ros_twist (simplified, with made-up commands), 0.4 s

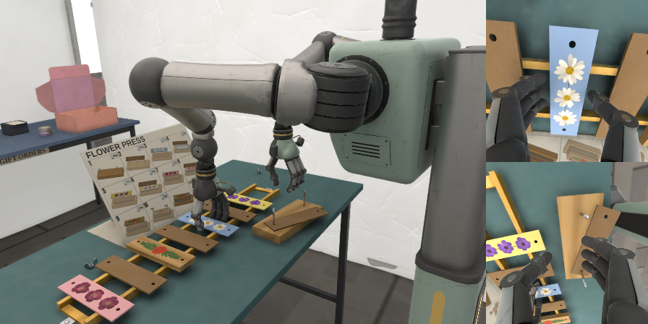R 382 -67 120, -5 0 -100, -100 1 5, 46, tips 0 -33 145, 23 31 147, 0 31 147, -23 31 147. L 512 140 32, 1 -2 -100, -11 99 -2, 66, tips 0 43 145, 23 -41 147, 0 -41 147, -23 -41 147. Base. Camera -225 821 554, 62 -71 -32, -76 -65 -3

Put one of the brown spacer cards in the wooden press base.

right_twist: {linear: {x: 0.022, y: -0.011, z: -0.001}, angular: {x: 0.00, y: 0.00, z: 0.00}}
right_gripper: {position: 0.047}
right_thumb: {thumb_x: 0.000, thumb_y: 0.000, thumb_z: 0.000}
right_index: {index_x: 0.000, index_y: 0.000, index_z: 0.000}
right_middle: {middle_x: 0.000, middle_y: 0.000, middle_z: 0.000}
right_ring: {ring_x: 0.000, ring_y: 0.000, ring_z: 0.000}
left_twist: {linear: {x: 0.000, y: 0.000, z: 0.000}, angular: {x: 0.00, y: 0.00, z: 0.00}}
left_gripper: {position: 0.066}
left_thumb: {thumb_x: 0.000, thumb_y: 0.000, thumb_z: 0.000}
left_index: {index_x: 0.000, index_y: 0.000, index_z: 0.000}
left_middle: {middle_x: 0.000, middle_y: 0.000, middle_z: 0.000}
left_ring: {ring_x: 0.000, ring_y: 0.000, ring_z: 0.000}
cmd_vel: {linear: {x: 0.000, y: 0.000}, angular: {z: 0.000}}
